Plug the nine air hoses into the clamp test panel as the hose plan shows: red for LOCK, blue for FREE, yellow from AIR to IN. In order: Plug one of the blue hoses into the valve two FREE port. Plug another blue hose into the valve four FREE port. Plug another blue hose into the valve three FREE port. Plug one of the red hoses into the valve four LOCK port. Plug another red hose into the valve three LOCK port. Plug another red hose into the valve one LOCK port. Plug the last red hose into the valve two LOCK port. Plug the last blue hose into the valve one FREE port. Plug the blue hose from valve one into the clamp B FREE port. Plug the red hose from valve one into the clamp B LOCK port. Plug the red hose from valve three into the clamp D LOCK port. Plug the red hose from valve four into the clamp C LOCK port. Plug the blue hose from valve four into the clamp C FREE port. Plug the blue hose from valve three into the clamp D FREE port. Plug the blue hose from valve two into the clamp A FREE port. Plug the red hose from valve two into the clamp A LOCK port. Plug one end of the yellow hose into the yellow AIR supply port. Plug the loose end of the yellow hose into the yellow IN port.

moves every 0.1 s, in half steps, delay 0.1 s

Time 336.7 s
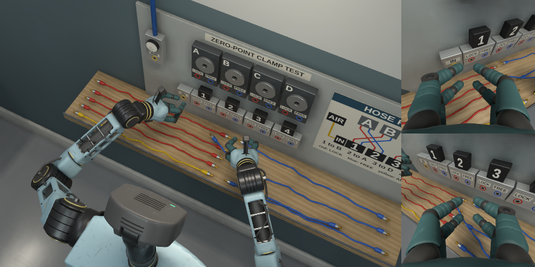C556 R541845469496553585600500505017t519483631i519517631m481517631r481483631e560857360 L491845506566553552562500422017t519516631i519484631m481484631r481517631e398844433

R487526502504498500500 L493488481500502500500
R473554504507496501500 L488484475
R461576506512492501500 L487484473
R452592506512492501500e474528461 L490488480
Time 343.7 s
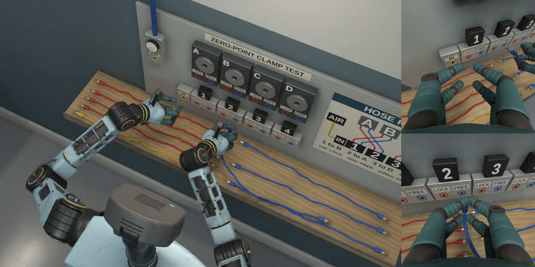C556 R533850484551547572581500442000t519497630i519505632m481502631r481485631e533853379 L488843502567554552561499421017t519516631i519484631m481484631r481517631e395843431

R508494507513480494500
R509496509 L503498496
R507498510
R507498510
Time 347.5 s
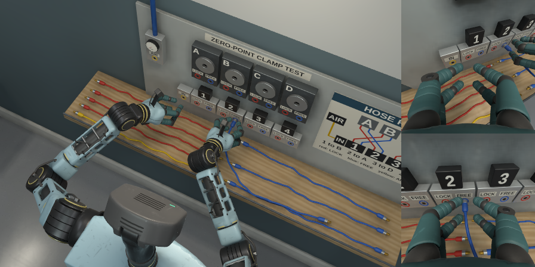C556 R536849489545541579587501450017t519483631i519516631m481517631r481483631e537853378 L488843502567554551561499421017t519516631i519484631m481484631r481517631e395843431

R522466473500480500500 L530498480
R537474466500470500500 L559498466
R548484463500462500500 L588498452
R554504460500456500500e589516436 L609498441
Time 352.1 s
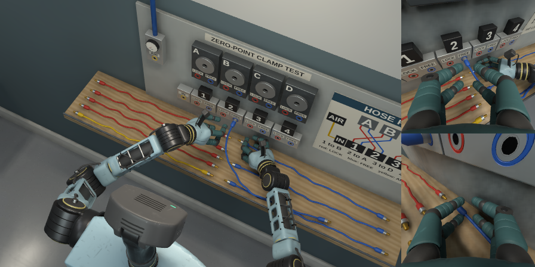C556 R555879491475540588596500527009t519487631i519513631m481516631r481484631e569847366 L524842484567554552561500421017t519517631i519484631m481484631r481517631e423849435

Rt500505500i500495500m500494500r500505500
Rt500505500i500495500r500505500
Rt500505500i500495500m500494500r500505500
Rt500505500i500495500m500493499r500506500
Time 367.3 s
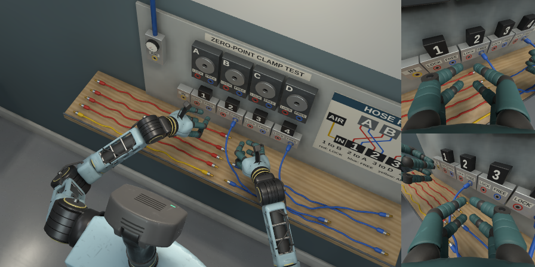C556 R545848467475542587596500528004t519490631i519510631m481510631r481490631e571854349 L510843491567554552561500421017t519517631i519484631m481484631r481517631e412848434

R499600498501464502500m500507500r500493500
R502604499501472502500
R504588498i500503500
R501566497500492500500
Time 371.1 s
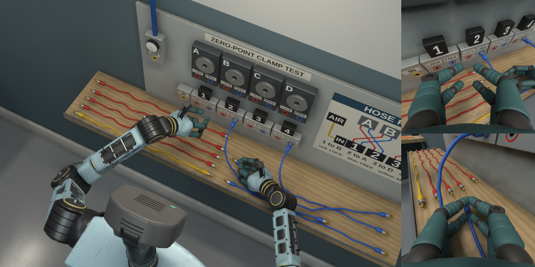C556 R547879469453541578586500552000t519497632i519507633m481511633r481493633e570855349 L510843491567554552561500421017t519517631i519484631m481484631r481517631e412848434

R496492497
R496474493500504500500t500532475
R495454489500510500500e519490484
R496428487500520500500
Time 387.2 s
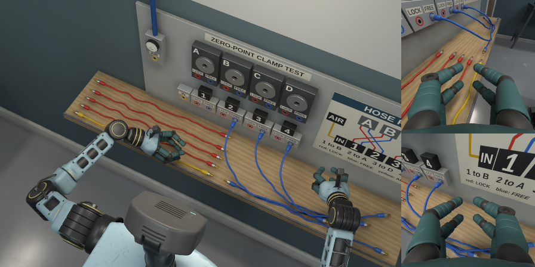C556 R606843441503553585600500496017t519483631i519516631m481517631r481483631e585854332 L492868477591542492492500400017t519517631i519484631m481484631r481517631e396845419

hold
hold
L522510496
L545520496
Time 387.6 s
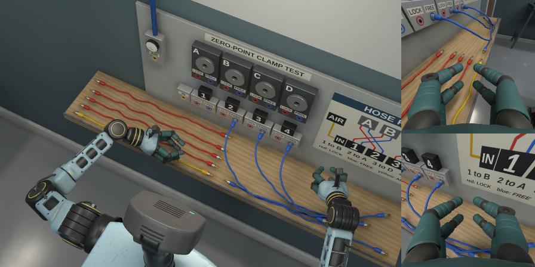C556 R606843441503553585600500496017t519483631i519516631m481517631r481483631e585854332 L492868477591541492492500400017t519517631i519484631m481484631r481517631e396845419

L573534495
L590538493502498499500
L596534490
L591526490502498499500
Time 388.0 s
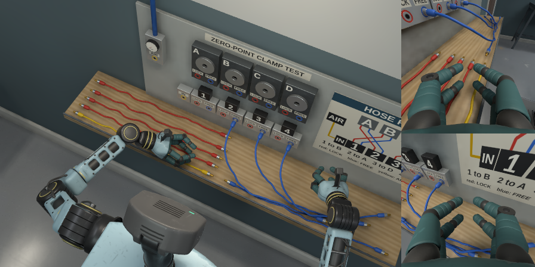C556 R606843442503553585600500496017t519483631i519516631m481517631r481483631e585854332 L504873476591541492492500400017t519517631i519484631m481484631r481517631e403848421

L567522491
L542522495
L518524496
L505522497
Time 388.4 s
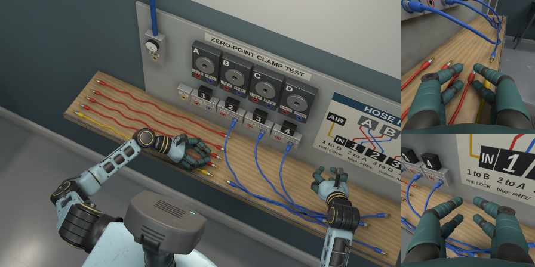C556 R606843441503553585600500496017t519483631i519516631m481517631r481483631e585854332 L514877475591541493492500400017t519517631i519484631m481484631r481517631e412852423

L501514497
hold
hold
Lt500495500i500505500m500505500r500495500
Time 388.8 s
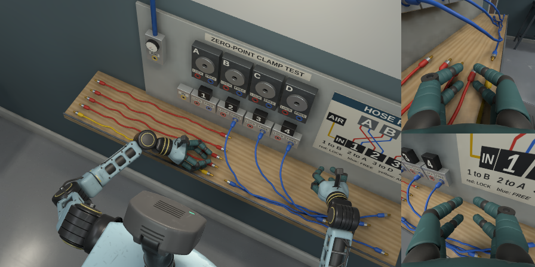C556 R606843441503553585600500496017t519483631i519516631m481517631r481483631e585854332 L515879475591541493492500400017t519517631i519484631m481484631r481516631e413853423

hold
hold
Lt500495500i500505500m500505500r500494500
Lt500495500i500505500m500505500
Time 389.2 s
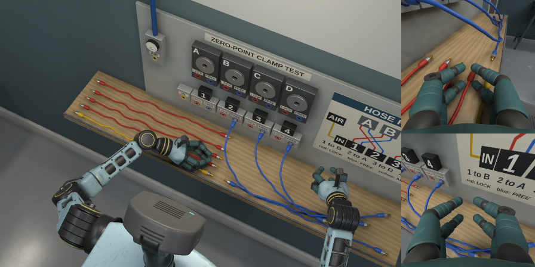C556 R606843441503553585600500496017t519483631i519516631m481517631r481483631e585854332 L515879475591541493492500400008t519512631i519488631m481488631r481514632e413853423

Lt500495500m500505500r500494499
Lt500495500i500505500m500505500r500493499
Lt500495500i500505500m500505500r500492499
Lt500495500i500505500m500506500
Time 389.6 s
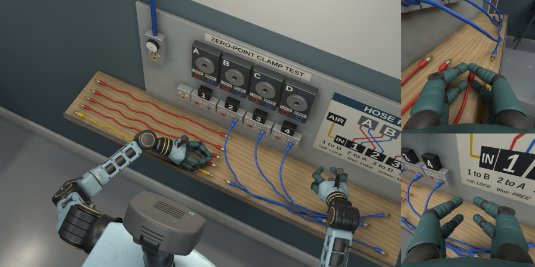C556 R606843441503553585600500496017t519483631i519516631m481517631r481483631e585854332 L515879475591541493492500400000t519506631i519492631m481492632r481513632e413853423

Lt500494499i500506499m500506499r500491498
L500504500i500507499m500507499r500490498
Lt500490495i500515493m500515493r500482492
Lt500479487i500532479m500531480r500466479
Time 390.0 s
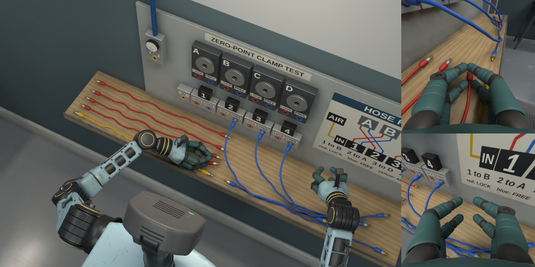C556 R606843441503553585600500496017t519483631i519516631m481517631r481483631e585854332 L515879475591541493492500400000t519505632i519492633m481493633r481513634e413853423

Lt500469478i500544462m500543463r500453462
Lt500467475i500546457m500545457r500450456
Lt500468475m500545457
L499500498i500546456
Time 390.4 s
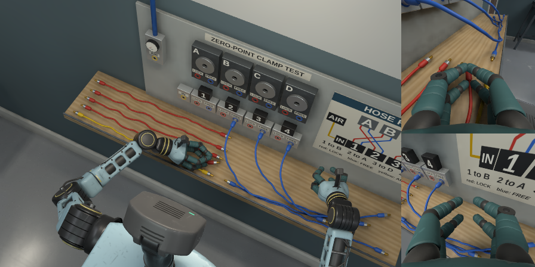C556 R606843441503553585600500496017t519483631i519516631m481517631r481483631e585854332 L515879475591541493492500400000t519502631i519494633m481495632r481512633e413853423

L496494497t500469476
L488482499
L476470501
L460458504
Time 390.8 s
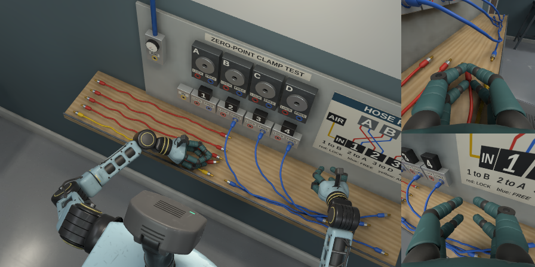C556 R606843442503553585600500496017t519483631i519516631m481517631r481483631e585854332 L514878475591541493492500400000t519502631i519494633m481495632r481511633e413853423

L445450507500496500500
L445434507499488498500
L457420499500478500500
L487410487500470500500
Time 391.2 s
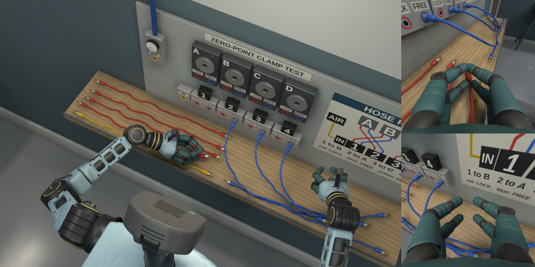C556 R606843441503553585600500496017t519483631i519516631m481517631r481483631e585854332 L506869477591541497496500400000t519502631i519494633m481495632r481511633e406849422

L521408470501464497500
L558414460500464496500
L588424452501466493500
L607434456501472493500
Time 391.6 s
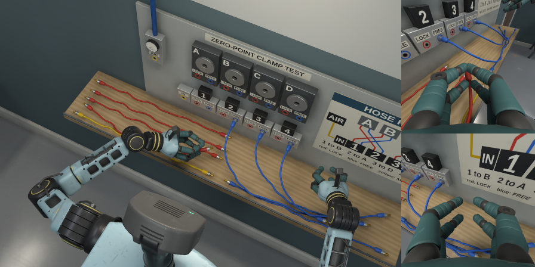C556 R606843441503553585600500496017t519483631i519516631m481517631r481483631e585854332 L510856473590541514516500401000t519502631i519494633m481494632r481511633e398845421

L619444461501478493500
L629456472501484497500
L634468478500490500500
L639480482498492505500
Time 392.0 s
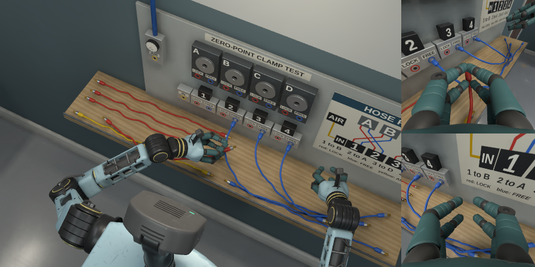C556 R606843441503553585600500496017t519483631i519516631m481517631r481483631e585854332 L529847468589539525527500404000t519502631i519494633m481494632r481511633e411850425

L638490485496492509500
L632496483495490513500
L620500485495486513500
L594504487496478511500
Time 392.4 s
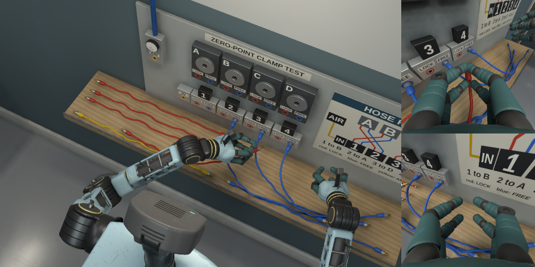C556 R606843441503553585600500496017t519483631i519516631m481517631r481483631e585854332 L552845466585543529532500405000t519502631i519494633m481494632r481511633e435853428

L565508492499468507500e586498480
L538510495499460503500
L520510499501454502500
L511512499500450500500
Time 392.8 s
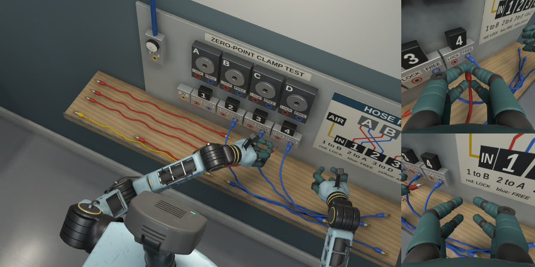C556 R606843441503553585600500496017t519483631i519516631m481517631r481483631e585854332 L562846465578547542548500412000t519502631i519494633m481494632r481511633e451852425

L509512500500448500500
L509512500500448500500
L509512500501448502500e562494463
L509512500499450503500e561486470
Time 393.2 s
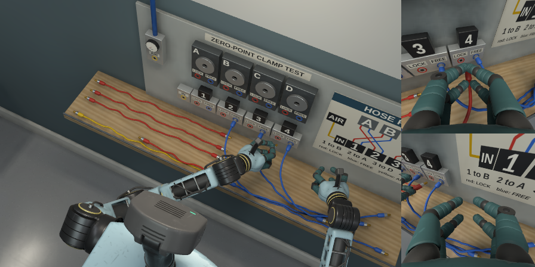C556 R606843441503553585600500496017t519483631i519516631m481517631r481483631e585854332 L564848466563546562570500429000t519502631i519494633m481494632r481511633e460854418

L509512500499454503500
L506508499500464500500
L503506496500474500500
L498502496500484500500
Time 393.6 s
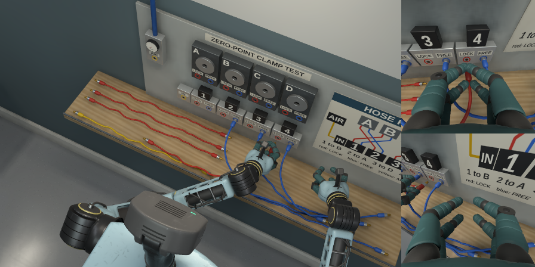C556 R606843441503553585600500496017t519483631i519516631m481517631r481483631e585854332 L566850467546547575585500448000t519502631i519494633m481494632r481511633e469852414

hold
L497500499
hold
hold
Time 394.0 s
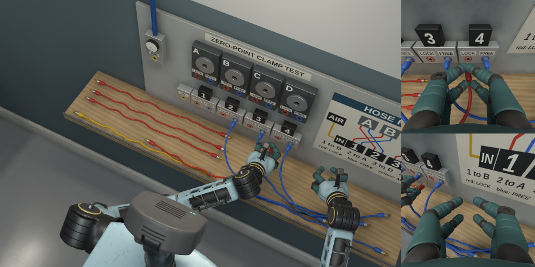C556 R606843441503553585600500496017t519483631i519516631m481517631r481483631e585854332 L565850467542547578588500452000t519502631i519494633m481494632r481511633e471851412

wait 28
L501498511504508498500
L505496520507514496500
L507496523
L505496520
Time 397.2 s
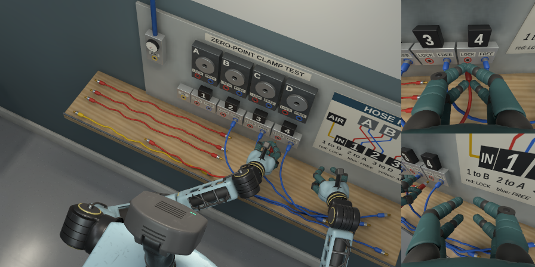C556 R606843441503553585600500496017t519483631i519516631m481517631r481483631e585854332 L566850468545545577586500449000t519502631i519494633m481494632r481511633e470851413

L505496515
L504498512
L503500510
L502500508
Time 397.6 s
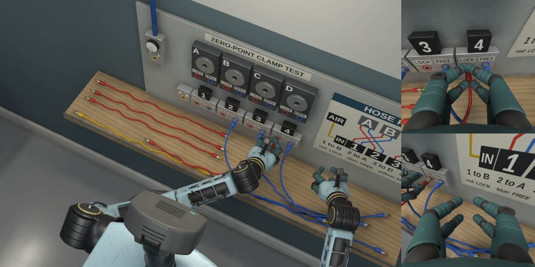C556 R606843441503553585600500496017t519483631i519516631m481517631r481483631e585854332 L568849471548544576585500447000t519502631i519494633m481494632r481511633e470850415

L501498506
hold
hold
hold
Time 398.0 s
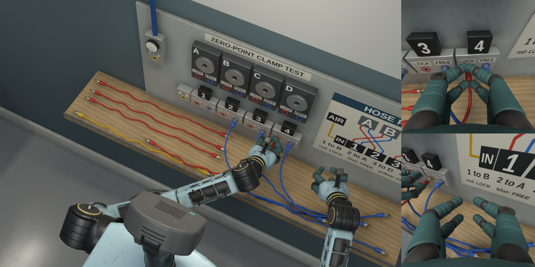C556 R606843441503553585600500496017t519483631i519516631m481517631r481483631e585854332 L568849472548544576585500447000t519502631i519494633m481494632r481511633e471850415

hold
L501502511
L503504519
L506506526
L507504528i500546457r500452457
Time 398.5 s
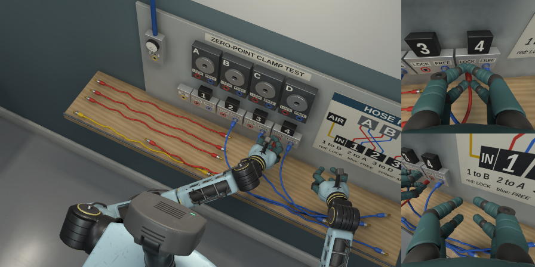C556 R606843441503553585600500496017t519483631i519516631m481517631r481483631e585854332 L568850473548544576585500447000t519502631i519494633m481494632r481511633e471849415

L507504528t500471479i500544461m500543462r500454461
L508502530t500474482i500540467m500539468r500457467
Lt500477485i500536473m500535474r500462473
Lt500481489i500532479m500531480r500466479
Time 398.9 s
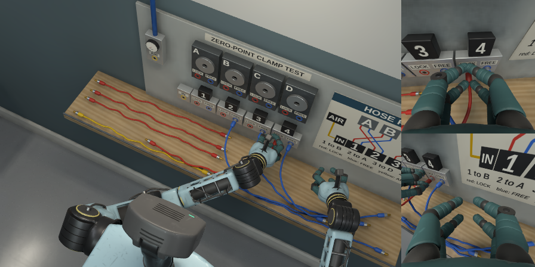C556 R606842440503553585600500496017t519483631i519516631m481517631r481483631e585854333 L569850475548545576584500447000t519502631i519493633m481494632r481511633e472848416

L500502509t500484492i500526484m500525485r500471484
L496500497t500488495i500521489m500519490r500477489
L493500490t500492497i500514493m500513494r500483493
L491500487t500493497i500512494m500512495r500485494e490508498
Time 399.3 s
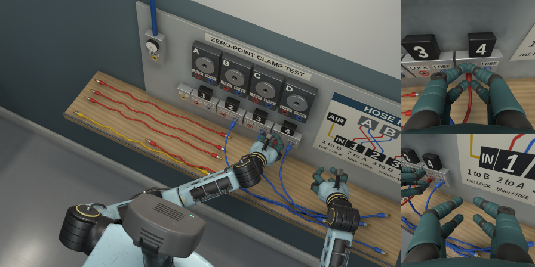C556 R606843441503553585600500496017t519483631i519516631m481517631r481483631e585854333 L569850475548545576584500446000t519503631i519493633m481494632r481512633e472848416

L491498487t500492496i500514493m500513494r500484493
Lt500491496i500515493m500514494r500483493
Lt500490495i500517492m500516492r500481492
L495498494t500489495i500518491m500517492r500480491
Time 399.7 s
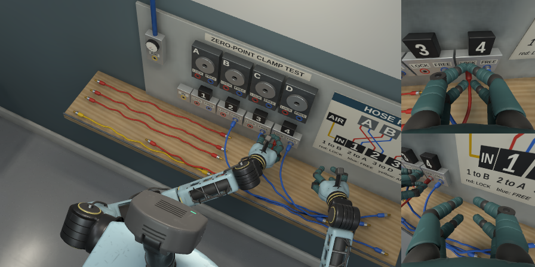C556 R606843442503553585600501496017t519483631i519516631m481517631r481483631e585854332 L569850474548544576585500447000t519503632i519492633m481494632r481512633e471849415

Lt500489494i500519490m500518491r500479490
Lt500488494i500521489m500520490r500478489
Lt500487493i500522488m500521489r500476488
Lt500487493i500523487m500522488r500475487
Lt500486493i500524487m500523487r500474487
Lt500485492i500525486m500524486r500473486
Li500526484m500525485r500472484
Lt500484491i500528484m500526484r500471484
Lt500483490i500529483m500528483r500470483
Lt500482490i500530482m500529482r500469482
Lt500482489i500531481m500530481r500467481
Lt500481489i500532480m500531480r500466480
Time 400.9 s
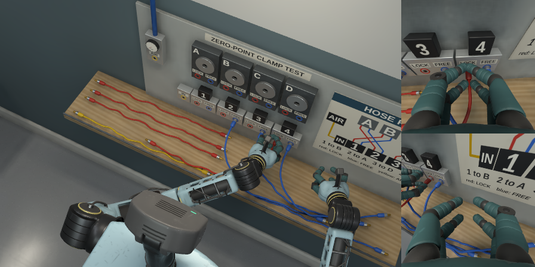C556 R606843441503553585600500496017t519483631i519516631m481517631r481483631e585854332 L569850474548543576585500447000t519502631i519493633m481494632r481511633e471849415

Lt500480488i500533478m500532479r500465478
Lm500533478
Lt500479487i500535476m500534477r500464476
Lt500478486i500536475m500534475r500463475
Li500536474m500535474r500462474
Lt500479487i500535476m500534476r500463476
L496498497t500490493i500522486m500521487r500476486
Lt500506499i500502496m500501496r500495495
L497498499t500514501i500491499m500490499r500505498
L497498499t500512501i500490499m500489499r500506498
Lm500489500r500507499
R492498502 L497496499m500495500r500504500
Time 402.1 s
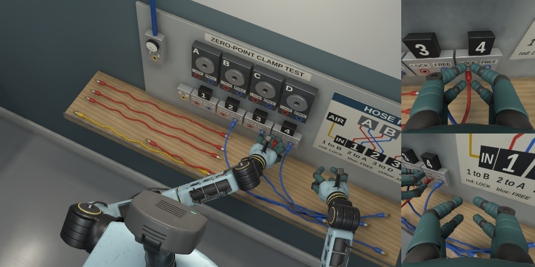C556 R606843441503553585600500496017t519483631i519516631m481517631r481483631e585854332 L569850474548544576585500447009t519513631i519488631m481488631r481514631e471849415

R484498508 L499494498m500499500r500501500
R464498518 L496486497
R438498528 L490476494500502500500r500499500
R415498540 L477468494498506501500
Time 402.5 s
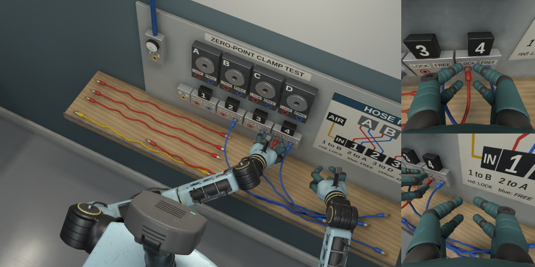C556 R604843442503553585600501496017t519483631i519516631m481517631r481483631e584854333 L569849474548544576585500447017t519516631i519483631m481483631r481517631e471849415

R402496546 L457466499497512504500
R404496545 L432468507492520506500
R422498536 L406470518489528510500e421520539
R447498524 L386476523487536511500e400518545
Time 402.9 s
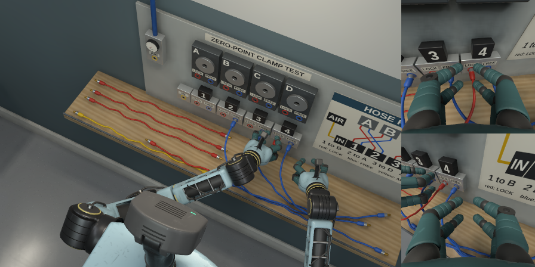C556 R591843449503553585600500496017t519483631i519516631m481517631r481483631e580856340 L564845473551546573582501442017t519516631i519483631m481483631r481517631e467850417

R470498512 L377488523489542510500e384516544
L375502518491546509500
L375522513493546508500
L376536510495546507500
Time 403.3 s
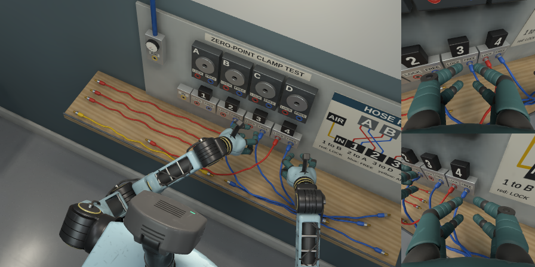C556 R584843453503553585600500496017t519483631i519516631m481517631r481483631e578857343 L546843476562553557567501426017t519516631i519483631m481483631r481517631e450854424

L375546509496546506500
L379550509497546504500
L384556509499546498500
L390560512500546491500
